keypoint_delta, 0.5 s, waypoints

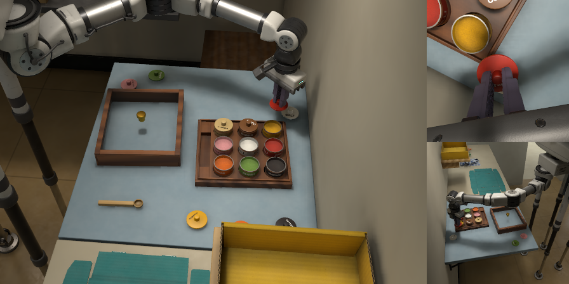R 206 928 970, 0 100 0, -67 0 74, 12. Base. Camera 1026, 2 75 66, 100 -2 0

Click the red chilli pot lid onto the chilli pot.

R483503396497501504505501495 B500500500
